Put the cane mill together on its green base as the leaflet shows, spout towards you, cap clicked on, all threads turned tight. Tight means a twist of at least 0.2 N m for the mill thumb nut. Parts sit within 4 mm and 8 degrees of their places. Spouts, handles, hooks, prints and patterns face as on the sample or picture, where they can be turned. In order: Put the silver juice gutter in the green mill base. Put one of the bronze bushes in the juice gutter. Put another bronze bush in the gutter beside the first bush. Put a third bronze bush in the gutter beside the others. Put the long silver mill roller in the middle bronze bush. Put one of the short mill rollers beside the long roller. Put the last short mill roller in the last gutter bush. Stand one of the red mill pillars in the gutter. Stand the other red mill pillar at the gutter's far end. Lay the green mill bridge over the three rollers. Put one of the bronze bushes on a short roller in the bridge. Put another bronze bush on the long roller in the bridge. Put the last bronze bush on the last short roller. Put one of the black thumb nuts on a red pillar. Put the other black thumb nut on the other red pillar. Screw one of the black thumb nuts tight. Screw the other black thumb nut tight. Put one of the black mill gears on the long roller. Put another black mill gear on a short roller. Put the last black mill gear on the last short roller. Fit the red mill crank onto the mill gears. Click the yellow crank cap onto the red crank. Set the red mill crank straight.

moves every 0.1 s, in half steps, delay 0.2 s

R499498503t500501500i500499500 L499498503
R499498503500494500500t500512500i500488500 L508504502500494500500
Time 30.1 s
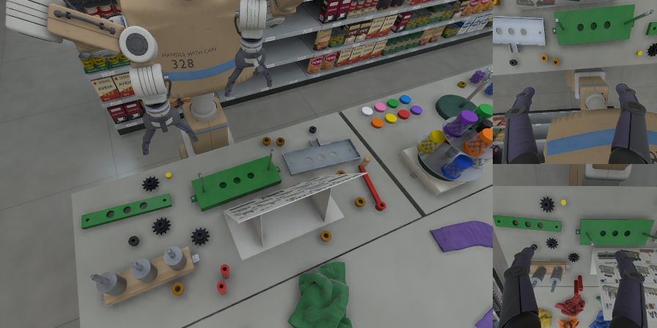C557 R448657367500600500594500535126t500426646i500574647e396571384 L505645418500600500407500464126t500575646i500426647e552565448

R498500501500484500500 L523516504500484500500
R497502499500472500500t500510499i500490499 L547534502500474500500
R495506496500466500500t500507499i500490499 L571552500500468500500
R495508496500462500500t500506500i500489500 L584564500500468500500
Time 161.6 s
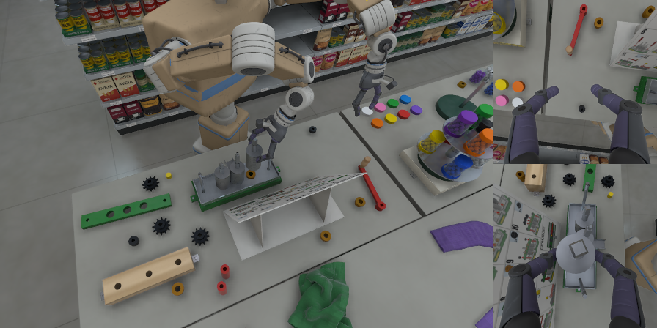C557 R512679378450585481465500594048t500468646i500533646e504584377 L611666419514597478415500447051t500534646i500466647e578592485

R499502519500516500500e507514501
R498498513500512500500e504510500
R498494508500508500500e503506501
R498492505e502502504
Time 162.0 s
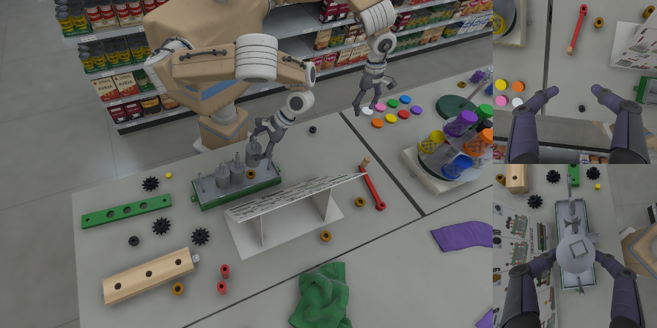C557 R512682382449585487477500597048t500468646i500533646e506588375 L611666419514597478415500447051t500534646i500466647e578592485

R499490503500502500500e503500505
Re504498507
hold
hold
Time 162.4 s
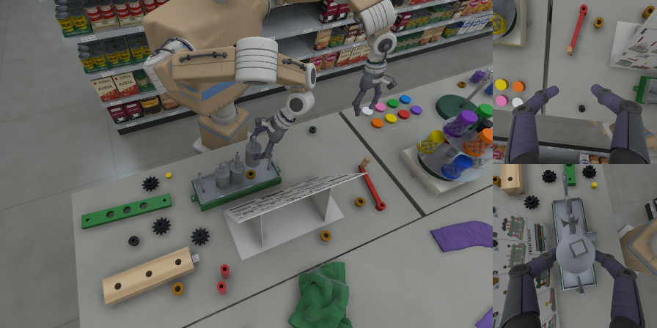C557 R512682383448585489479500598048t500468646i500533646e506589375 L611666419514597478415500447051t500534646i500466647e578592485

hold
hold
hold
hold
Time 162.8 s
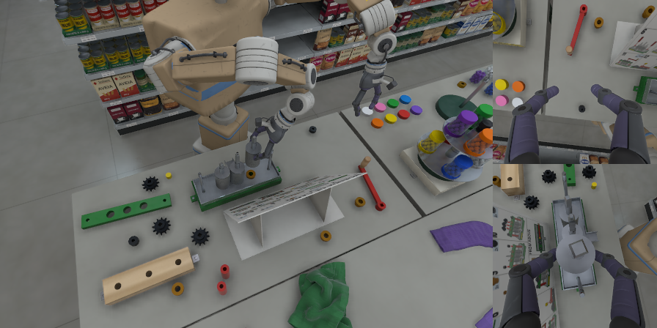C557 R512682383448585489479500598048t500468646i500533646e506589375 L611666419514597478415500447051t500534646i500466647e578592485

hold
R497488504
hold
hold
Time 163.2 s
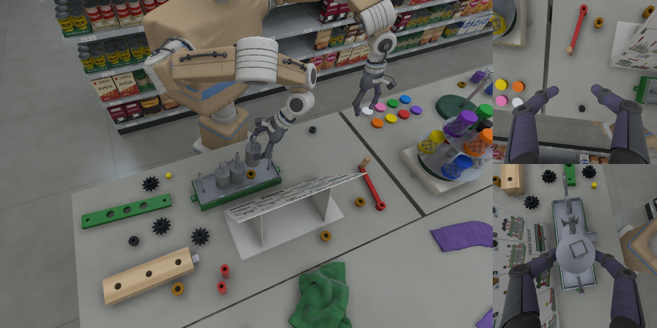C557 R512682383448585489479500598048t500468646i500533646e506588375 L611666419514597478415500447051t500534646i500466647e578592485

hold
hold
hold
hold
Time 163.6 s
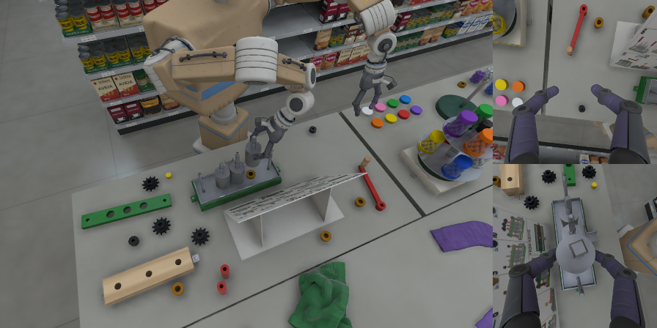C557 R511682383448585489479500598048t500468646i500533646e506588375 L611666419514597478415500447051t500534646i500466647e578592485

R499494503503498501500
R498500505
R499508507
R499516507e512518509
R499530503e515528507
